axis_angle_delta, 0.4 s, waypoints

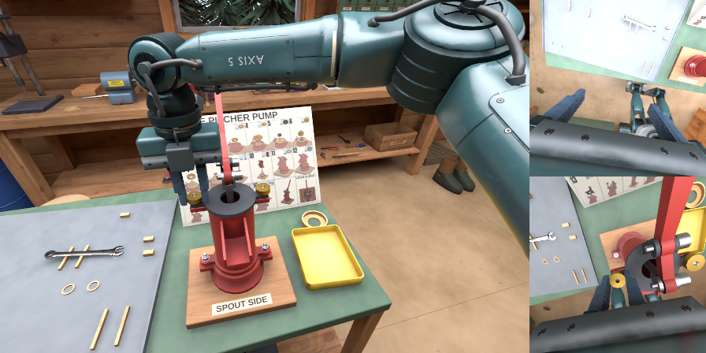R 456 36 245, 0 -1 -100, -1 -100 1, 25. L 346 388 398, 0 0 -100, 0 -100 0, 110. Base. Head -11 34. Camera 115 -18 506, 81 -16 -57, -20 -98 0

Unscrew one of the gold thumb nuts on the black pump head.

right position: 0.2 0.0 0.0; rotation: 0.00 0.01 1.00 50.6; gripper: 1.8
left position: 0.0 0.0 0.0
base: 0.0 0.0 0.0
head: 0.1 -0.1
